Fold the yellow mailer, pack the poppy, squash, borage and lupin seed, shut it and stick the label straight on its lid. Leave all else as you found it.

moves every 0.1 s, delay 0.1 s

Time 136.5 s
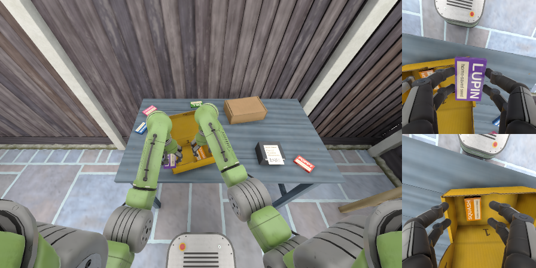C552 R513661351499600502403500474078t518453646i518547646m482547647r482453647e540616280 L472660342498600502402499480050t518535646i518468646m482467646r482533646e459617267 E500552

R559492471498510499500 L532516533503490500500
R562497470498512500500i500501500 L519527531502494499500
R561499471498512500500 L508537526502497499500
R556499474499511499500 L501542517
R548500478499509499500 L498541509
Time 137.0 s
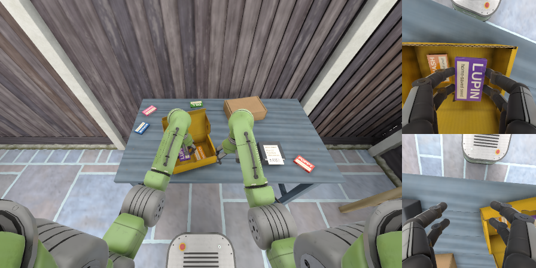C552 R543659337499600501400499493080t518452646i518548646m482548647r482452647e551617263 L481675356498600504405499470050t518535646i518468646m482467646r482533646e463620279 E500552

R535499483499507499500 L498532503
R523500489499505499500 L498523501
R512499494 L499517500
L499515500t500494499i500510498m500509499r500489498
L499510499t500498500i500503500m500503500r500496500
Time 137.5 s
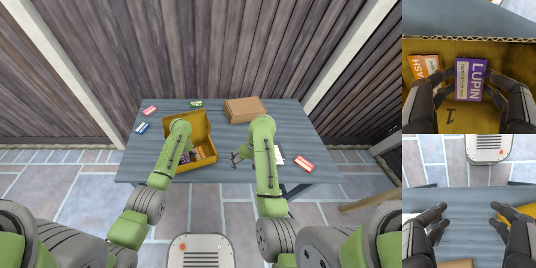C552 R554659332500600500400500500080t518452646i518548646m482548647r482452647e553617258 L481688358498600505405500470050t518535646i518468646m482467646r482533646e463624280 E500552

R499500499 Lt500501500i500499500m500499500r500501500
Li500499500m500499500r500501500
Lt500502500i500498500m500498500r500502500
Lt500502500i500498500m500498500r500502500
Lt500506500i500493500m500494500r500506500
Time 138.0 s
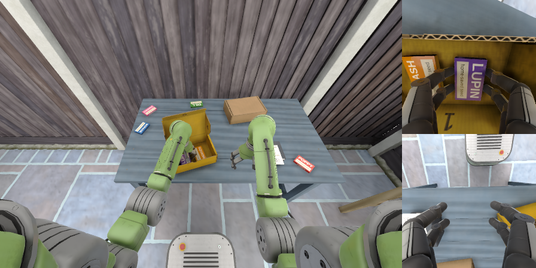C552 R554659332500600500400500500080t518452646i518548646m482548647r482452647e553617258 L481689358498600505405500470056t518537646i518465647m482464647r482536647e463625279 E500552

Li500492500m500494500r500506500
hold
Lm500497500r500503500
L500495499
L502475495
